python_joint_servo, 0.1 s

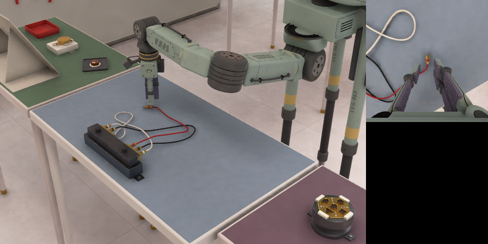R joints -12 104 86 104 -105 -90 126, 590 -321 45, 0 0 -100, -62 -78 0, 31. Torso joints 592. Base. Camera 1411 983 938, -49 -68 -54, -80 60 -2
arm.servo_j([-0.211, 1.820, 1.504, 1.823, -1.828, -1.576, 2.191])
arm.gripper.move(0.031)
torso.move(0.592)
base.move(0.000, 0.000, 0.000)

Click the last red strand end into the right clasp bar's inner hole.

arm.servo_j([-0.209, 1.807, 1.532, 1.833, -1.809, -1.550, 2.186])
arm.gripper.move(0.026)
